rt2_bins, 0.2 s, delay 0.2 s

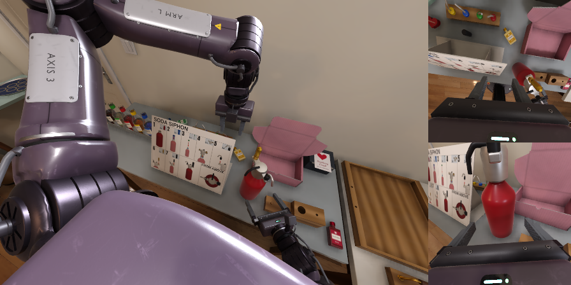R 362 -44 130, 68 61 -41, 67 -74 0, 110. L 460 159 346, 1 1 -100, 21 -98 0, 55. Base. Camera 120 37 725, 53 31 -79, 49 -87 0

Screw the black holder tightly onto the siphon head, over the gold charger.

0 129 128 128 128 128 128 0 170 121 118 127 125 118 128 128 128 128
